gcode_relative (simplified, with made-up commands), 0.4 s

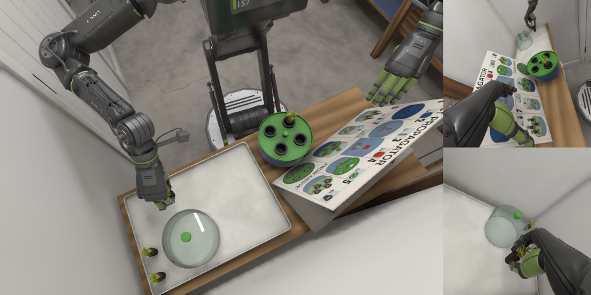R 455 -381 116, 0 0 -100, 99 -17 0, 18, tips 15 32 125, 24 65 126, 6 65 125, -10 40 61, -21 40 56. L 363 248 218, 1 1 -100, -60 80 0, 96, tips 15 12 123, 21 -106 124, 4 -106 125, -13 -107 122, -28 -104 102. Base. Camera 654 -213 811, -38 2 -93, 27 96 -9

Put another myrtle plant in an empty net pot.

T1 G91 G1 X-32.0 Y88.8 Z23.0 A-0.2 B0.0 C11.9 S3.4
